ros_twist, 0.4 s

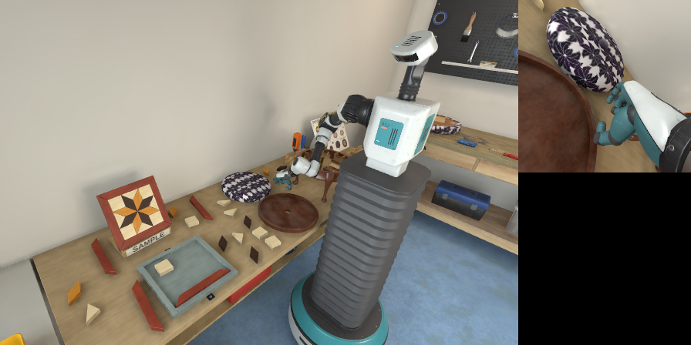R 63 -475 59, -18 -2 -98, 8 -100 0, 25, tips 16 19 106, 16 75 108, 6 43 74, -10 40 66, -22 39 59. Base. Camera 1146 327 884, -65 -59 -48, -70 71 7

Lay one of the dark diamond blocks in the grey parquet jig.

twist: {linear: {x: -0.149, y: -0.170, z: -0.032}, angular: {x: -0.14, y: 0.37, z: -0.46}}
gripper: {position: 0.025}
thumb: {thumb_x: 0.000, thumb_y: 0.000, thumb_z: 0.000}
index: {index_x: 0.000, index_y: 0.000, index_z: 0.000}
middle: {middle_x: 0.000, middle_y: 0.000, middle_z: 0.000}
ring: {ring_x: 0.000, ring_y: 0.000, ring_z: 0.000}
little: {little_x: 0.000, little_y: 0.000, little_z: 0.000}
cmd_vel: {linear: {x: 0.000, y: 0.000}, angular: {z: 0.000}}
